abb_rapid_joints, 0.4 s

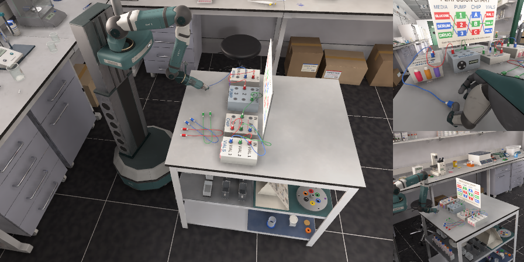R joints -22 75 126 -77 60, 454 200 29, 26 67 -69, 93 -37 0, 13, tips 17 27 106, 17 67 108, 6 43 75. Torso joints 822. Base. Camera 1009 -1028 1173, -30 58 -76, 91 41 -5
MoveAbsJ [-22.1,74.7,125.8,-76.6,60.0], vmax, fine, tool0;
g_MoveTo 13.4;
Set_thumb [17.0,26.8,106.3];
Set_index [17.4,67.0,107.6];
Set_middle [6.1,43.3,74.6];
Set_torso [822.2];
Set_base [0.0,0.0,0.0];

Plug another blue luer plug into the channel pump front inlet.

MoveAbsJ [-24.1,77.6,120.7,-74.5,60.0], vmax, fine, tool0;
g_MoveTo 12.6;
Set_thumb [17.6,27.0,106.1];
Set_index [17.4,66.2,107.6];
Set_middle [6.1,43.2,74.2];
Set_base [-0.1,0.0,0.0];
